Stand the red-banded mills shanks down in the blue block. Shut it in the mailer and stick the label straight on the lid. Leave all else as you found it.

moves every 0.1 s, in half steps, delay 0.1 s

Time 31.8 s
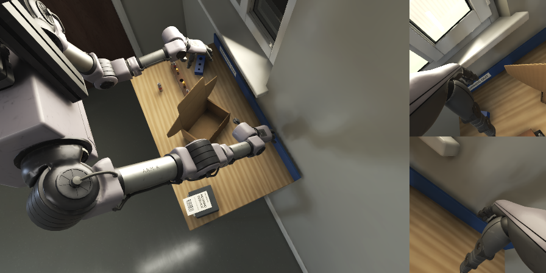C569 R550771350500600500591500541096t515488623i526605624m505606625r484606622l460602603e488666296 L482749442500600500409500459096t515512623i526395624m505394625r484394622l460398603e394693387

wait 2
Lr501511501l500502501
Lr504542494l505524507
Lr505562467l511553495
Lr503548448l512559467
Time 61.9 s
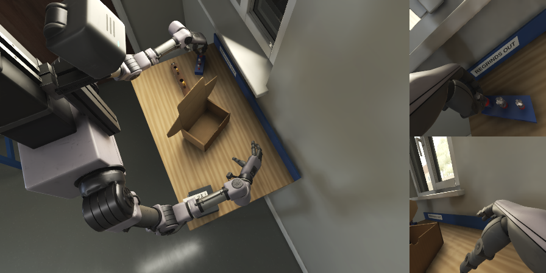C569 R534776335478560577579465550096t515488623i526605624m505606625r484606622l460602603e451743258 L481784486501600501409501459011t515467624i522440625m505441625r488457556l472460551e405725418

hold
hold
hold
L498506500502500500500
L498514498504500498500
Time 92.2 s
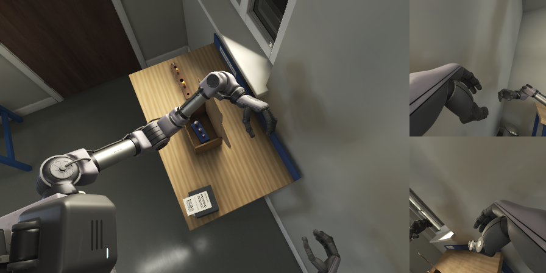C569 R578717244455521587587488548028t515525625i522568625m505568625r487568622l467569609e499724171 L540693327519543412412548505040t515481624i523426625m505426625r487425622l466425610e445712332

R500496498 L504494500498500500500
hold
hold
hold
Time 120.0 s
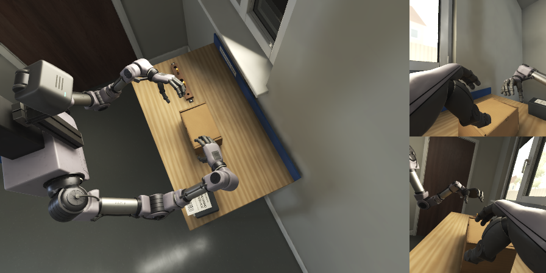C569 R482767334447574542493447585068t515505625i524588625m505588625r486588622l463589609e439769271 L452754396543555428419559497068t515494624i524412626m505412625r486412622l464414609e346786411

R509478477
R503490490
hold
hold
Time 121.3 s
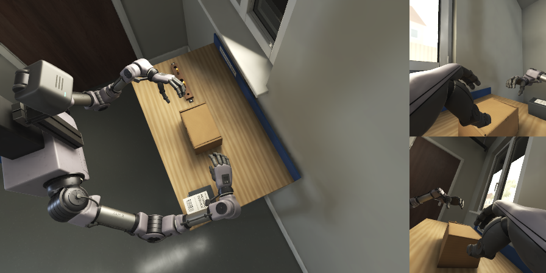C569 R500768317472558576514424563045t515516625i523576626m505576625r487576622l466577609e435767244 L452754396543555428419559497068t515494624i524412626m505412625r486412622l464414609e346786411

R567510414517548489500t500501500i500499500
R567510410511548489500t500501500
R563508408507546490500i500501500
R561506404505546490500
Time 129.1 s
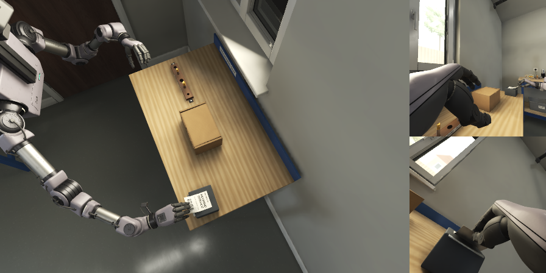C569 R468778275580553528550415517000t515542624i521552626m505554625r489548620l472548609e346754284 L404754446524555420421559516068t515494624i524412626m505412625r486412622l464414609e304786486

hold
R504480502
R510460503
R512450503
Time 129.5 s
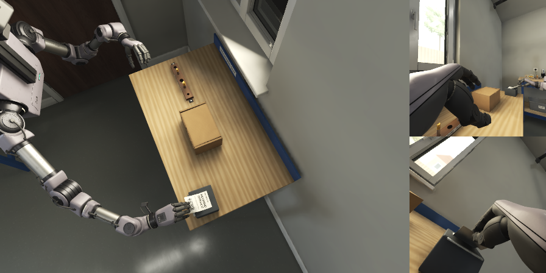C569 R469774275580553528550415517000t515542624i521552626m505554625r489549621l472548609e346753284 L404754446524555420421559516068t515494624i524412626m505412625r486412622l464414609e304786486

R512448507
R511446523
R510442539
R507442554498500500500
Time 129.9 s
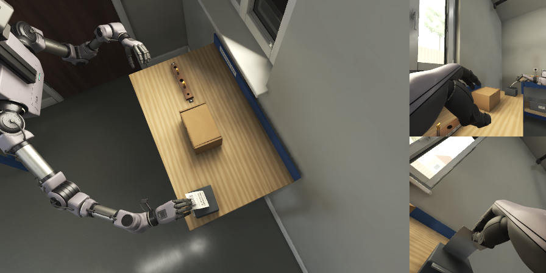C569 R471763279580553528550415517000t515542624i521552626m505554625r489549621l472548609e344754283 L404754445524555420421559516068t515494624i524412626m505412625r486412622l464414609e304786486

R506444568498498500500
R505458582
R505472592
R506486598502500500500
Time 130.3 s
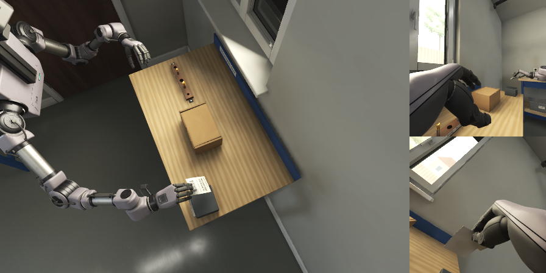C569 R473753296580553528550415519000t515542624i521552626m505554625r489549621l472548609e343760287 L404754445524555420421559516068t515494624i524412626m505412625r486412622l464414609e304786486

R508496600502498500500
R508500598
R507500596
R506502598
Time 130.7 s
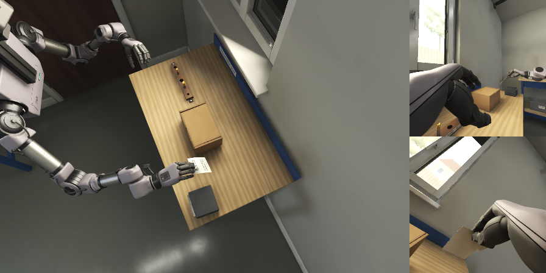C569 R474753318579553530550415518000t515542624i521552626m505554625r489549621l472548609e347770302 L404754445524555420421559516068t515494624i524412626m505412625r486412622l464414609e304786486

R506502598500498498500
R508500600
R507500596498498500500
R508502600
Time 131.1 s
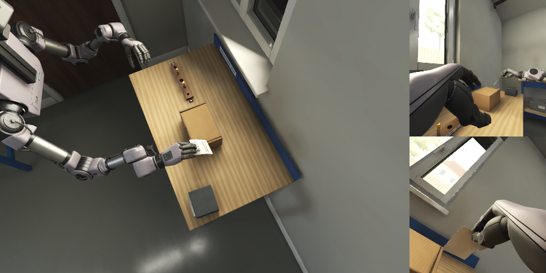C569 R476753339579553530549415519000t515542624i521552626m505554625r489549621l472548609e350776321 L404754445524555420421559516068t515494624i524412626m505412625r486412622l464414609e304786486

R506502598500498500500
R506502598
R505500590
R507500580500498500500
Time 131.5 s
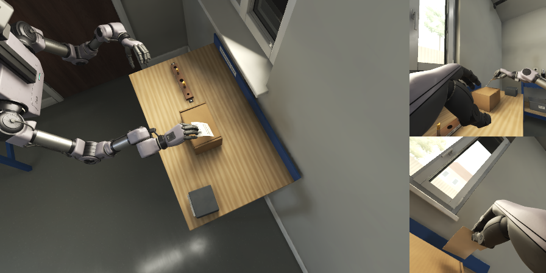C569 R477753360579553531549415519000t515542624i521552626m505554625r489549621l472548609e353778340 L404754445524555420421559516068t515494624i524412626m505412625r486412622l464414609e304786486

R506500562t502510496m500496498
R502502540
R501500524
R501500512
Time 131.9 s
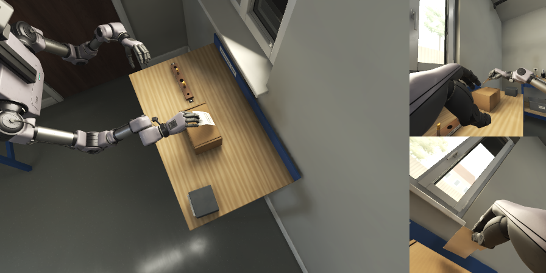C569 R478753370579553532549415520000t515542624i521552626m505554625r489549621l472548609e353777349 L404754446524555420421559516068t515494624i524412626m505412625r486412622l464414609e304786486

hold
hold
hold
R500506500502502502500
R500512500504504502500
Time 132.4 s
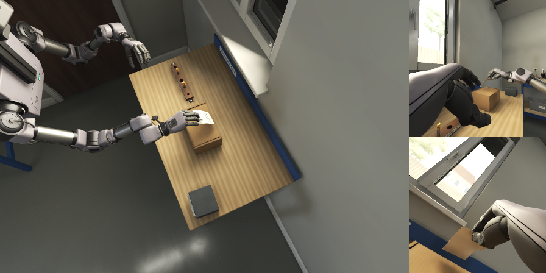C569 R478753371579553531549415519000t515542624i521552626m505554625r489549621l472548609e353777350 L404754445524555420421559516068t515494624i524412626m505412625r486412622l464414609e304786486

R498520500504508502500
R498524500506510502500
R498524500504506502500
R496520500
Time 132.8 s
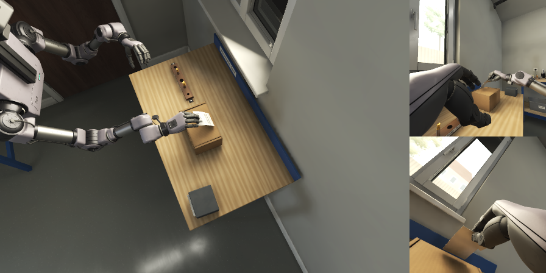C569 R478758371580553529551415513000t515542624i521552626m505554625r489549621l472548609e351778352 L404754446524555420421559516068t515494624i524412626m505412625r486412622l464414609e304786486

R494520496
R490522495
R486526495
R486526495
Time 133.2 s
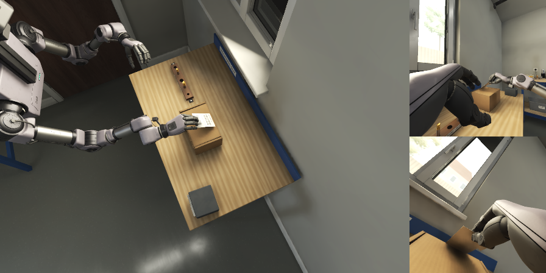C569 R476763370579553529552415514000t515542624i521552626m505554625r489549621l472548609e348780351 L404754445524555420421559516068t515494624i524412626m505412625r486412622l464414609e304786486

R486524495
R486524495
R486526493
R488526493
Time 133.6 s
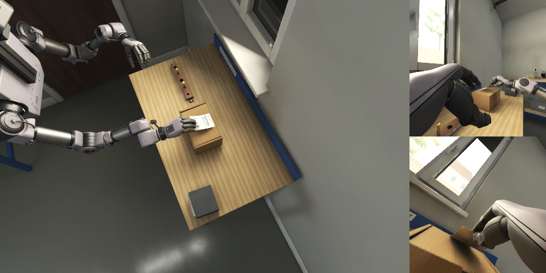C569 R472768369579553529552415514000t515542624i521552626m505554625r489549621l472548609e344783350 L404754446524555420421559516068t515494624i524412626m505412625r486412622l464414609e304786486

R490518495
R492514496
Rt503510497i499489496
hold
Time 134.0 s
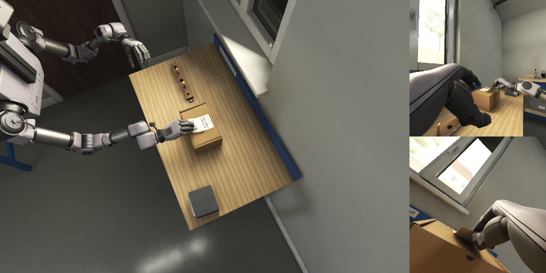C569 R471772368580553529551415514000t515542624i521552626m505554625r489549621l472548609e342785349 L404754446524555420421559516068t515494624i524412626m505412625r486412622l464414609e304786486

hold
hold
R500498500t501506498i500495498m500499499
R500494500t500501500i500501500m500501500
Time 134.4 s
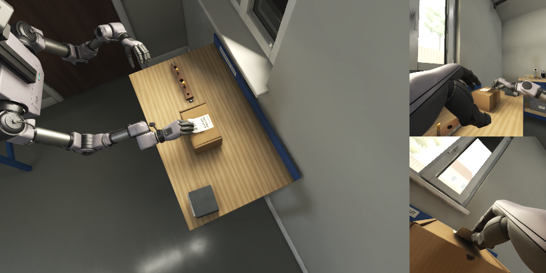C569 R471771368580553529552415514000t515541624i521551626m505553625r489549621l472548609e342784349 L404754446524555420421559516068t515494624i524412626m505412625r486412622l464414609e304786486

R500492500t500499500r500501500l500501500
R498492500i500502501
R498492498t500500499m500502500r500502500l500502500
R496492498t500500499i500504501m500502500r500502500l500502500
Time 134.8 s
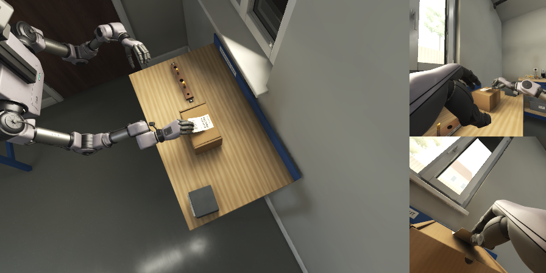C569 R471770368579553529552415514000t515538625i521551626m505555625r489550621l472549609e342784349 L404754446524555420421559516068t515494624i524412626m505412625r486412622l464414609e304786486

Rt500496499i501510501m500505500r499506500l499505500
R496498498t500492500i501510500m500507501r499509501l498510500
R496500498t500492500r499509501l498508500
R496500498t501494500i501506499m500502501l499506500
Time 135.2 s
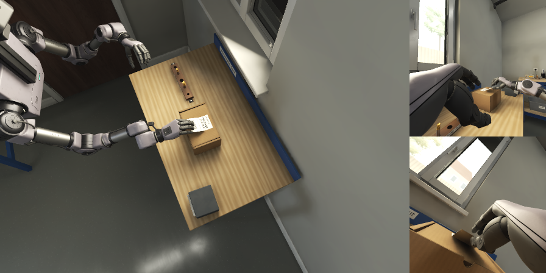C569 R470769368580553529552415514015t515531624i521559626m505561625r488559621l470558609e342785349 L404754446524555420421559516068t515494624i524412626m505412625r486412622l464414609e304786486

R496500498i500503499l499505500
Rt501499500r500501500
Rt500501500
Rt500502500
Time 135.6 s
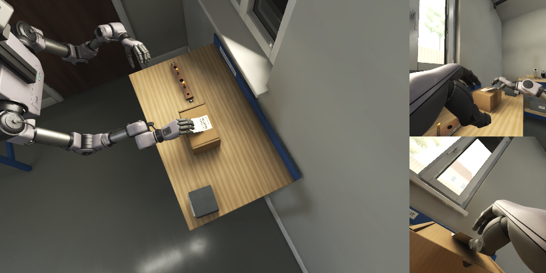C569 R470769367580553529551415514019t515528624i522562625m505561626r488561622l469563609e341785349 L404754446524555420421559516068t515494624i524412626m505412625r486412622l464414609e304786486

R498500498t500503500
hold
R498500500t500502500
Rt499502499
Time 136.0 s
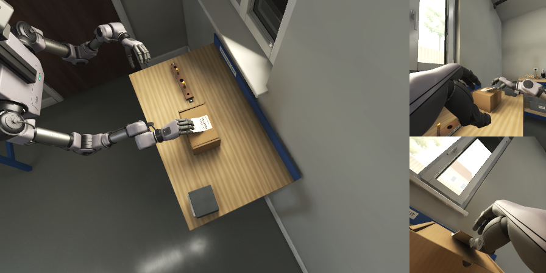C569 R470769367580553529551415514017t516530625i522562625m505561626r488561622l469563609e341785348 L404754446524555420421559516068t515494624i524412626m505412625r486412622l464414609e304786486

R498500500
R498500498
Rt500501500
hold
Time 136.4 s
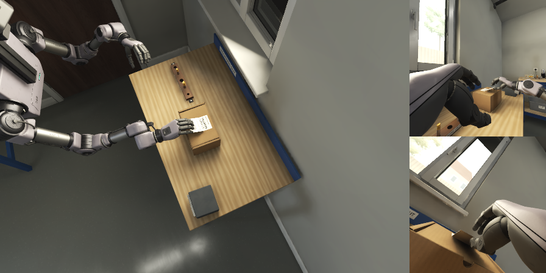C569 R469769367580553529552415514015t515531624i522562625m505561626r488561622l469563609e341785348 L404754446524555420421559516068t515494624i524412626m505412625r486412622l464414609e304786486

hold
hold
hold
hold
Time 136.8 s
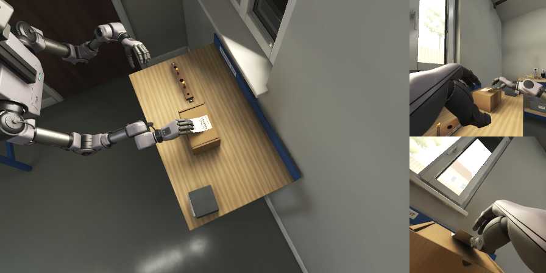C569 R469769367580553529552415514015t515532624i522562625m505561626r488561622l469563609e341785348 L404754445524555420421559516068t515494624i524412626m505412625r486412622l464414609e304786486

R496500500
R492500498
R486498495i500499500
R481498491
R484498493
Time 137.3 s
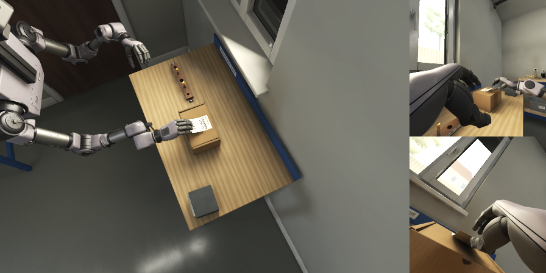C569 R467769366580553529552415514015t515532624i522562625m505561626r488562622l469563609e339786348 L404754446524555420421559516068t515494624i524412626m505412625r486412622l464414609e304786486

R490498497
R496500498
hold
hold
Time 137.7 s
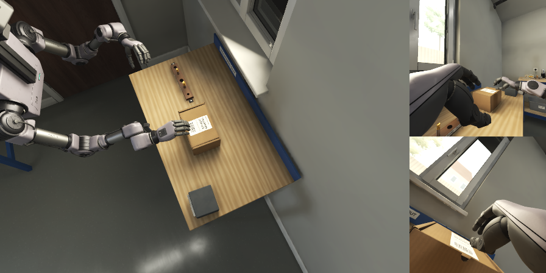C569 R465769365579553529552415514014t515532624i522561625m505561626r488562622l469563609e337787347 L404754446524555420421559516068t515494624i524412626m505412625r486412622l464414609e304786486

R506488502498500502500
R516478507496500506500
R541478516493498512500
R566488526491496519500
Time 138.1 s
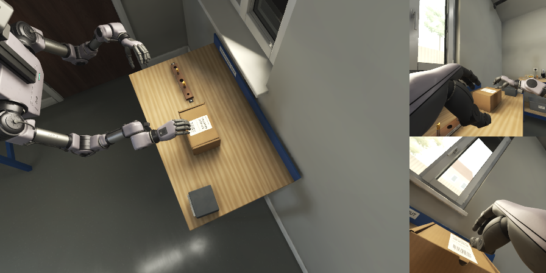C569 R467766366578556528554417515014t515532624i522561625m505561626r488561622l469563609e343784349 L404754445524555420421559516068t515494624i524412626m505412625r486412622l464414609e304786486

R586498533489496523500
R594512537487498525500
R590520535487498523500
R574526530489498519500
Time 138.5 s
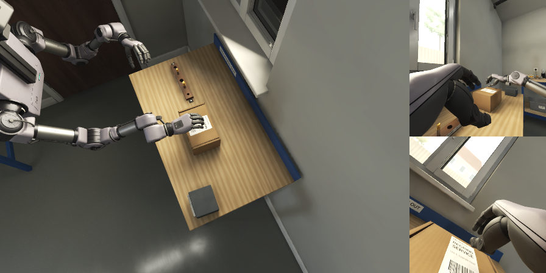C569 R486767373566571525567429523014t515532624i522561625m505561626r488562622l469563609e362768354 L404754445525555420421559516068t515494624i524412626m505412625r486412622l464414609e304786486

R537532516493500512500
R502534502
R473526489
R459512484
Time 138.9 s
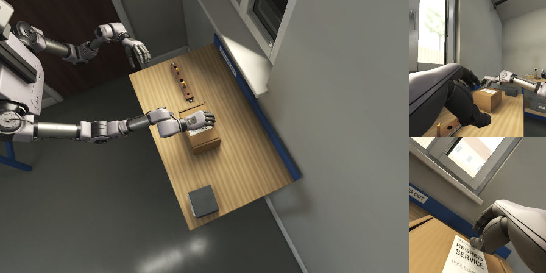C569 R492774376560576523572436526013t515533624i522561625m505561626r488562622l469563609e365765355 L404754446524555420421559516068t515494624i524412626m505412625r486412622l464414609e304786486

R455506483t500498501
R455504483
R453504483t499496501
R453504483t499496501
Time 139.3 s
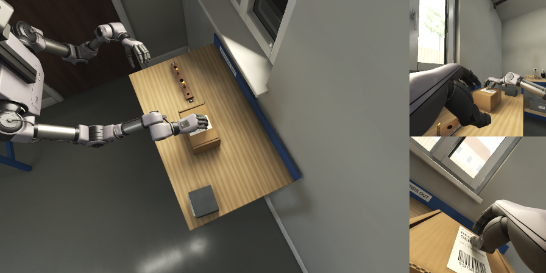C569 R482774372561576522572435526012t515535624i522561625m505561626r488562622l469563609e357773353 L404754446524555420421559516068t515494624i524412626m505412625r486412622l464414609e304786486

R453504483
R455500483t500495501
R457482484
R455458483t500495501
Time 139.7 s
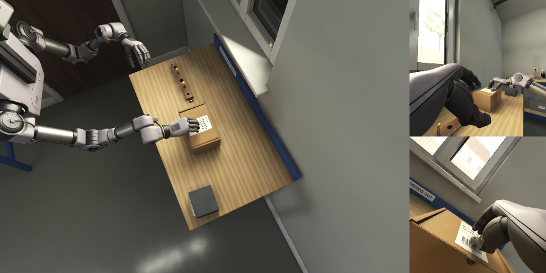C569 R472774368561576522572436526014t515532624i522561625m505561626r488562622l469563609e349780351 L404754446524555420421559516068t515494624i524412626m505412625r486412622l464414609e304786486

R447438479t500500501
R439428475t500502500
R439432477
R443440479
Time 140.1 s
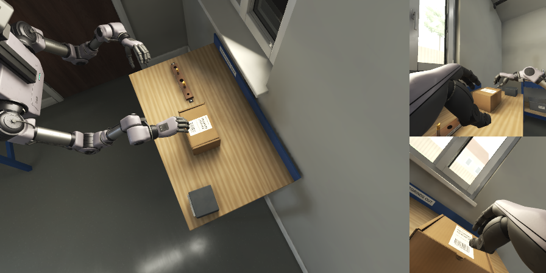C569 R460761364561576522572435526015t515531625i522561625m505561626r488562622l469563609e345783348 L404754446524555420421559516068t515494624i524412626m505412625r486412622l464414609e304786486

R459458484
R475474489
R490488497
R498496500
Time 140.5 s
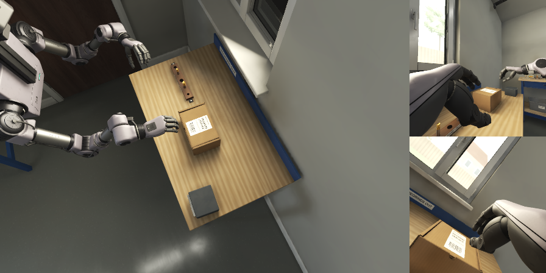C569 R452753361561576522572435526015t515532625i522561625m505561626r488562622l469563609e344783345 L404754445524555420421559516068t515494624i524412626m505412625r486412622l464414609e304786486

hold
R500500500
Rt500499500i500501500m500501500r500501500l500501500
R498498500t500496500i500505500m500505500r500505500l499504500
R496494498t500493500i501508500m500508500r499508500l498507500
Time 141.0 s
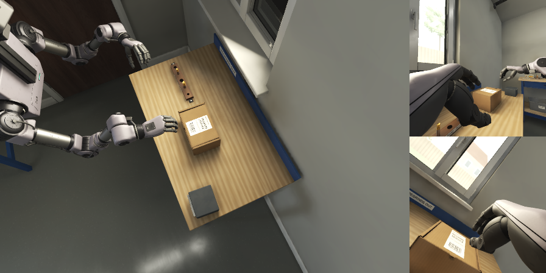C569 R451752361561576522572435526017t515531625i522563625m505563626r488563622l468564609e344783345 L404754445524555420421559516068t515494624i524412626m505412625r486412622l464414609e304786486

R492488496t500490500i501510500m500510500r499510500l498509500
R490482495t500489500i501511500m500510500r499510500l498510500
R486476495t500489500i501511500m500511500r499511500l498510500
R482472493t500490500i501509500m500509500r499509500l498508500
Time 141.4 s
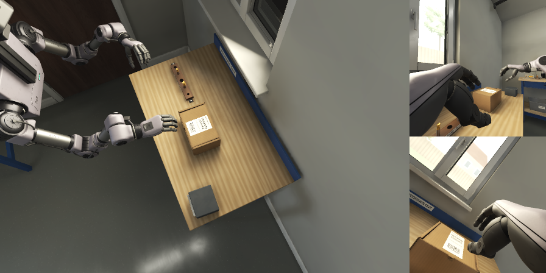C569 R449749360560576522572436526043t515518625i523576625m505576626r487576622l466577609e345783344 L404754445524555420421559516068t515494624i524412626m505412625r486412622l464414609e304786486

R484474493l499505500
R488480495
R492486496l500501500
R494492498
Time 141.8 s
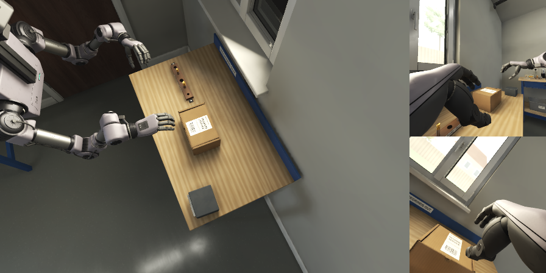C569 R446744359561576522572435526055t515512625i524581625m505582626r486582622l465582609e346783343 L404754445524555420421559516068t515494624i524412626m505412625r486412622l464414609e304786486

hold
hold
R500500500
hold
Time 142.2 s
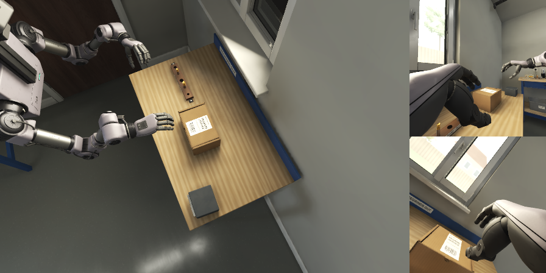C569 R446744359561576522572435526055t515511625i524581625m505582626r486582622l465582609e346782343 L404754446524555420421559516068t515494624i524412626m505412625r486412622l464414609e304786486

hold
hold
hold
hold
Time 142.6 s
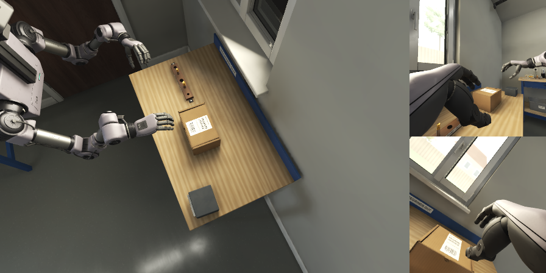C569 R446744359561576522572435526055t515511625i524581625m505582626r486582622l465582609e346782343 L404754446524555420421559516068t515494624i524412626m505412625r486412622l464414609e304786486

hold
hold
hold
hold
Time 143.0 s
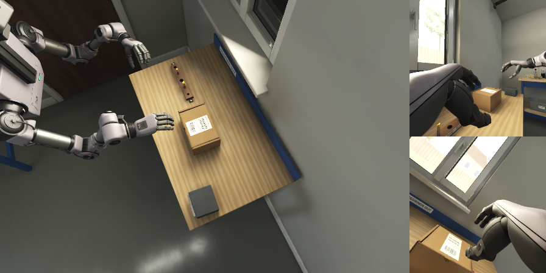C569 R446744359561576522572435526055t515511625i524581625m505582626r486582622l465582609e346782343 L404754446524555420421559516068t515494624i524412626m505412625r486412622l464414609e304786486

done
